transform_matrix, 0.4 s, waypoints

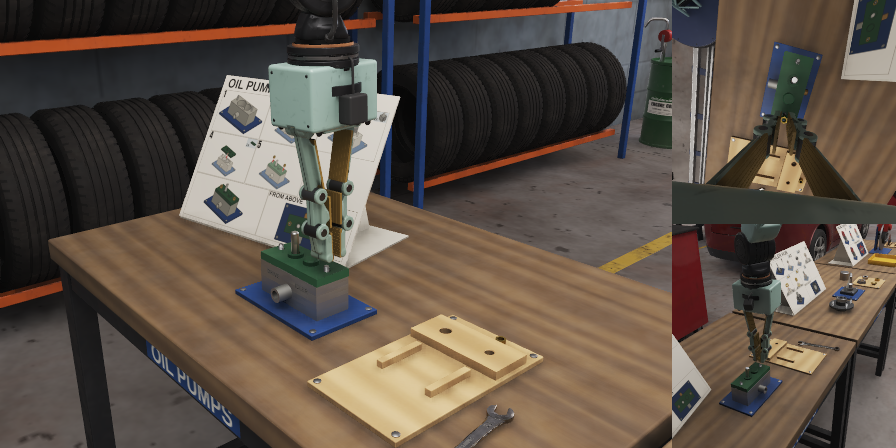R 767 232 117, 2 -1 -100, 62 79 0, 12. Base. Camera 873 -644 467, -10 93 -34, 99 11 -1
matrix: -0.786 0.618 0.016 0.767 0.618 0.786 -0.008 0.232 -0.018 0.004 -1.000 0.117; gripper: 0.012
base: 0.000 0.000 0.000

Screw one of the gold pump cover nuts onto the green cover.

matrix: -0.786 0.618 0.002 0.765 0.618 0.786 -0.003 0.235 -0.003 -0.001 -1.000 0.112; gripper: 0.000
